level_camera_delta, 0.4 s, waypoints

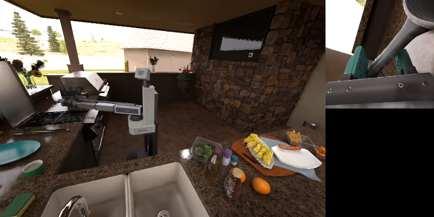R -1293 595 1467, -96 0 30, 16 84 52, 49. Base. Camera 1592, 2 40 92, 100 -4 0

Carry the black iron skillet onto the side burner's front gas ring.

R551496457506481499491 B500500500
